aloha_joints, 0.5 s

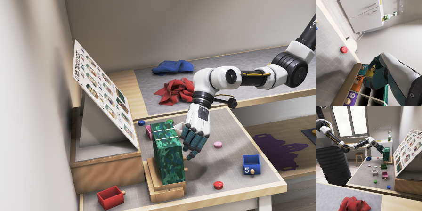R joints 33 15 75 32 -63 -74, 648 -320 109, 47 -31 -82, 55 83 0, 22, tips 15 21 124, 16 72 125, 6 44 74, -10 40 66, -21 39 60. Torso joints 399. Base. Camera 1444 540 772, -58 -71 -40, -74 67 -11
[0.573, 0.255, 1.309, 0.567, -1.092, -1.291, 0.23, 0.015, 0.021, 0.124, 0.016, 0.072, 0.125, 0.006, 0.044, 0.074, -0.010, 0.040, 0.066, -0.021, 0.039, 0.060, 0.399, 0.000, 0.000, 0.000]

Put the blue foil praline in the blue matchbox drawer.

[0.488, 0.246, 1.462, 0.474, -1.139, -1.134, 0.23, 0.015, 0.021, 0.124, 0.015, 0.072, 0.126, 0.006, 0.043, 0.074, -0.010, 0.040, 0.066, -0.021, 0.039, 0.060, 0.399, 0.000, 0.000, 0.000]
